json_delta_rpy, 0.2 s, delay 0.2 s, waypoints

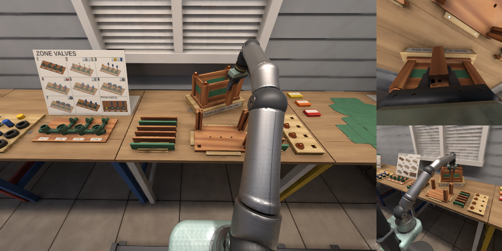R 747 -93 1030, 21 13 -97, -52 86 0, 36. Base. Camera 15 150 1446, 71 1 -71, 1 -100 0

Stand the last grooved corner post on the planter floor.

{"arm": {"position": {"x": -70.4, "y": 49.4, "z": -10.0}, "rotation": {"roll": 0.0, "pitch": -0.2, "yaw": -8.1}, "grip": 0.23}, "base": {"forward": 0.1, "left": 0.7, "turn_left": 0.0}}
